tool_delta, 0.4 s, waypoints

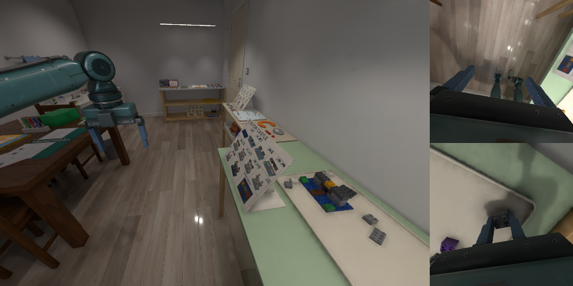R 733 546 -108, 0 100 -1, 74 -1 -67, 31. L -274 224 371, 0 100 0, 98 0 19, 110. Base. Camera 569, 0 51 86, 100 0 0

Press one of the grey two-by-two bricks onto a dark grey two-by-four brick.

R500500495500500500469 B500500500
